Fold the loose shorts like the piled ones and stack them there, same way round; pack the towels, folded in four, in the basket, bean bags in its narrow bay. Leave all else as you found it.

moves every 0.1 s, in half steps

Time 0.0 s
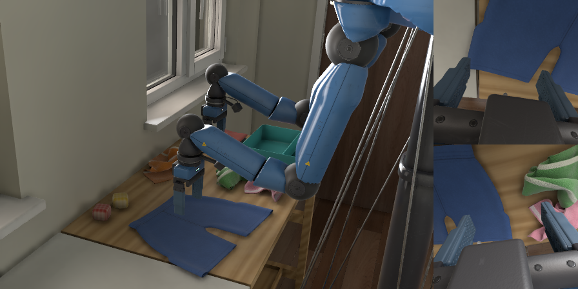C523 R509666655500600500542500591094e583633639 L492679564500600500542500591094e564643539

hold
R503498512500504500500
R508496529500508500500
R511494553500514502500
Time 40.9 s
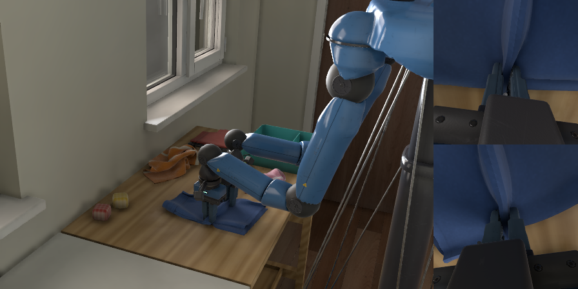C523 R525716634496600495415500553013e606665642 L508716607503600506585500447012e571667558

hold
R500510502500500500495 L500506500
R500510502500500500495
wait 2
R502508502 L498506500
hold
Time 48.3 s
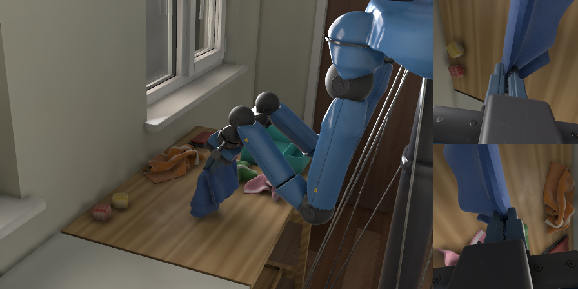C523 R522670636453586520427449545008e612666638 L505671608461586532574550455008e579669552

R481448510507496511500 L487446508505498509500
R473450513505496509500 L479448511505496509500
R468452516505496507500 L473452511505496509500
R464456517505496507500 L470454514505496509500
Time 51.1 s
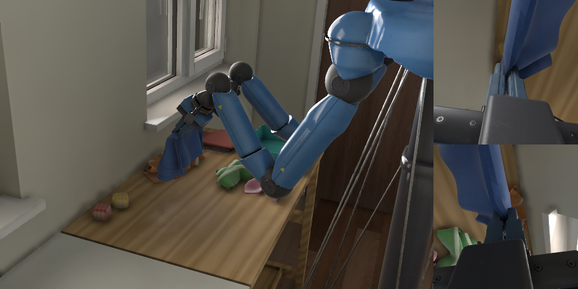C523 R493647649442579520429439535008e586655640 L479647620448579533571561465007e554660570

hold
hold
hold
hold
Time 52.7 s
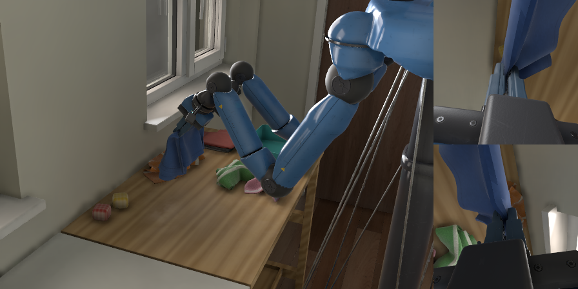C523 R495647652442579521429439535008e587655643 L480647623449579534571561465007e555660573

B502465496
B502456494
B503450493
B503444493
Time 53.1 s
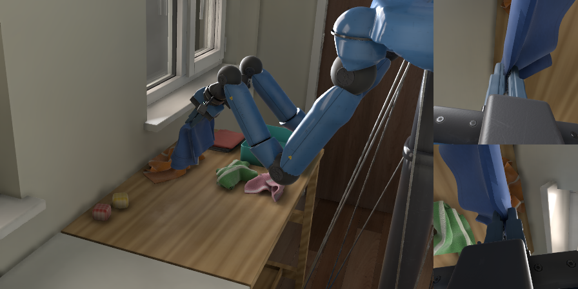C523 R504647674442579522430439537008e595655661 L490647646449579534570561464008e562660591

B503440493
L500498500 B504437492
B504436492
B504435492
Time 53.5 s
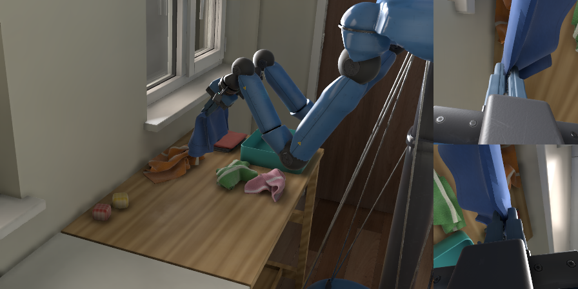C523 R518647703443579523431439538008e608655687 L502647675450579535569561462008e573660618

B503437492
B503441492
B503447493
B503454494
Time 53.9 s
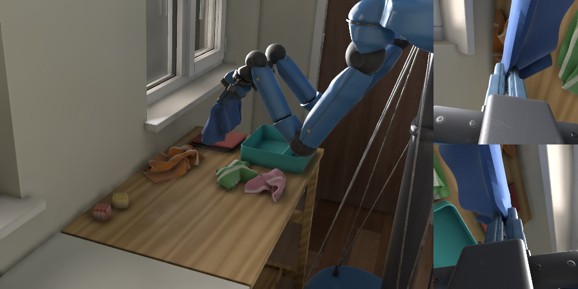C523 R531647729443579524432439540008e621655711 L514647702451579536568561460008e584660643

B502462495
B502471496
R499498496502500500500 B501481498
B501491499
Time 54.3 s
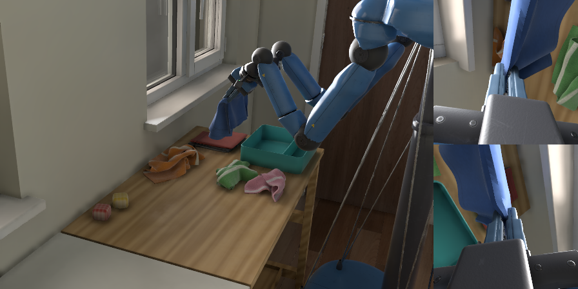C523 R537647741444579525432439540008e628655724 L520647713451579537568561459008e590660656

hold
hold
hold
hold
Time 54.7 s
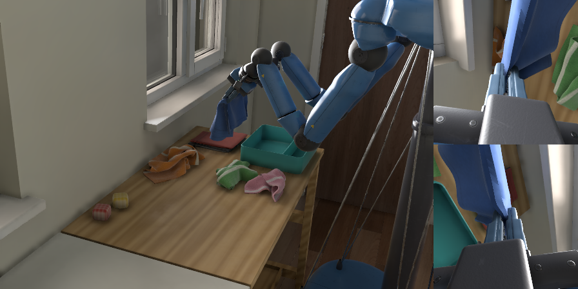C523 R536647740444579525432439540008e628655724 L519647712451579537568561460008e590660657

hold
hold
hold
hold
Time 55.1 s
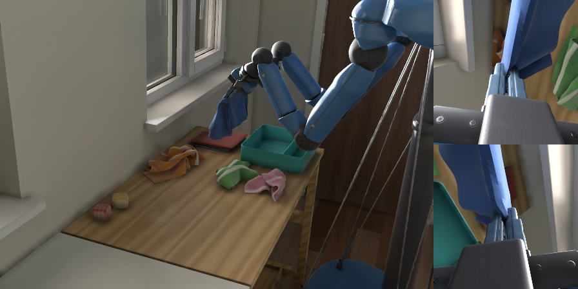C523 R536647740444579525432439540008e628655724 L520647713451579537568561460008e590660657

hold
hold
hold
R502500514 L504498514
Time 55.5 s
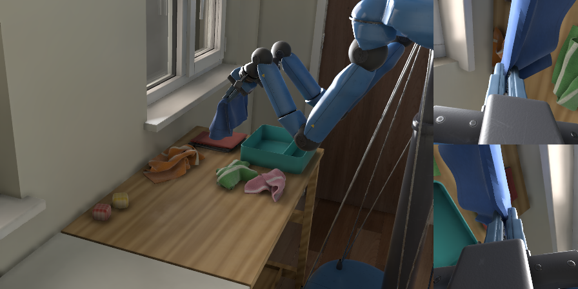C523 R536647740444579525432439540008e628655724 L520647713451579537568561460008e590660657

R502500530500498502500 L504500528500498502500
R500500546502496504500 L504500544502496504500
R499500557502496504500 L503500556502496504500
R496502561502496504500 L502500560503496506500
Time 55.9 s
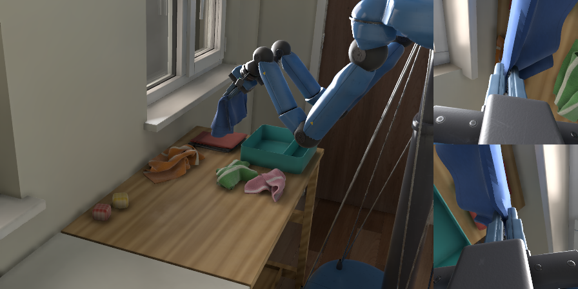C523 R536647751442577524432437538008e629656728 L520647724448577537568563462007e591658661

R493502559503496506500 L499502559503496506500
R491502558 L495504555502496504500
R489504556502496504500 L493504553502496504500
R487504554503496506500 L491504554503498506500
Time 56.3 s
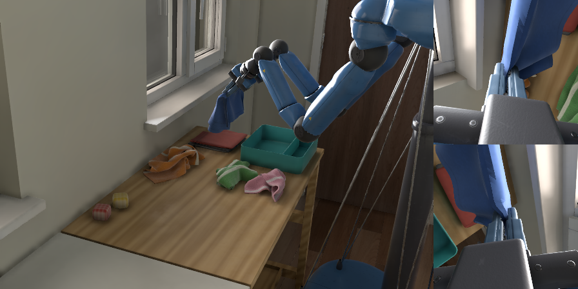C523 R534649764439575524433434535008e629655734 L519649736445575536567566465007e591656667

R484506552503496506500 L488506552503498506500
R482506551502496504500 L486506548502496504500
R482506549502496504500 L486506546502496504500
R480506547503496506500 L483506544503496506500
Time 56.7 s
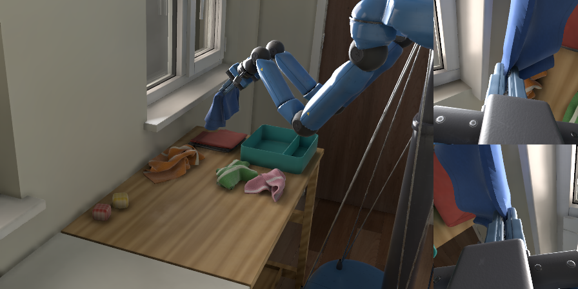C523 R530650774436573523434432532007e629654739 L516650746442573536566568467007e590653673

R476506545 L479508543503496506500
R471508544503498506500 L475508543502498504500
R469508544503498506500 L471508544502498504500
R466510547503498506500 L467510544503498506500
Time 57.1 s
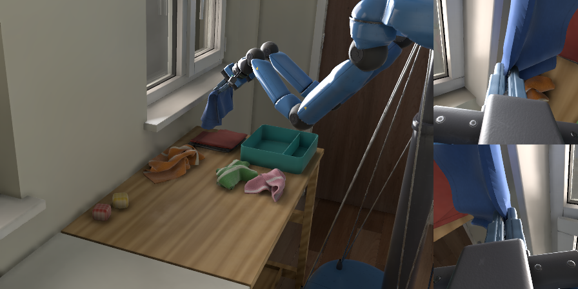C523 R524652784433571523436429530007e627651744 L510652755439571535564570470007e588648678

R463512545503496506500 L465514545503498506500
R463516541503496506500 L465516539503498506500
R462518535503498506500 L466518531505496505500
R465522527503498506500 L467524522505498505500
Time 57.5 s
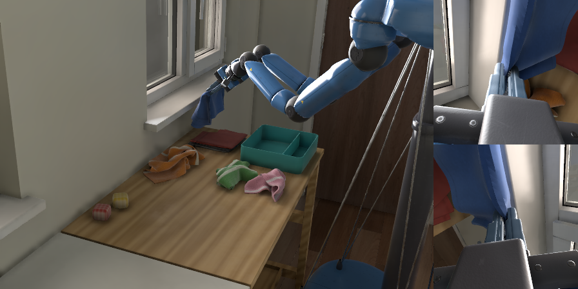C523 R515656793430568522438427527007e623647749 L502656764435568535562573473007e584643683

R468528516503500506500 L468528516503500506500
R471538512503500506500 L471536512
R473544509 L475542509502500504500
R481538506502500504500 L481538506502500504500
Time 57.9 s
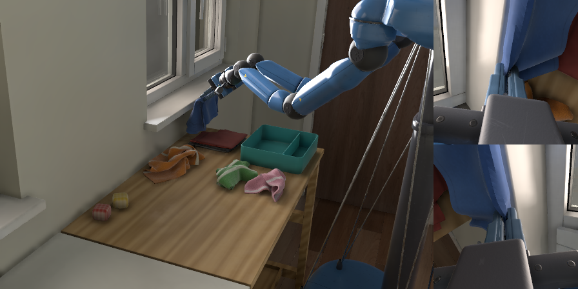C523 R508665797428565523440424526007e621645750 L495665768433565536560576474007e582641684

R488530503 L488530503
R496516501 L494514501500500502500
L500502498
R502498498
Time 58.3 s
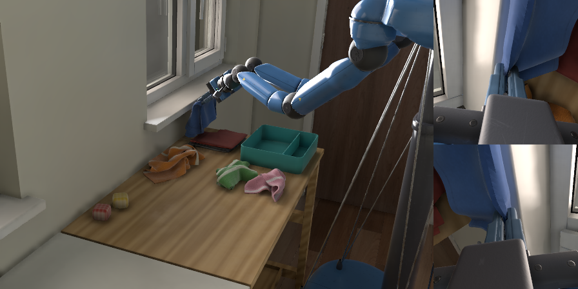C523 R506668798427564524441424525007e620644750 L494668768433564536559577474007e582640684

hold
hold
hold
hold
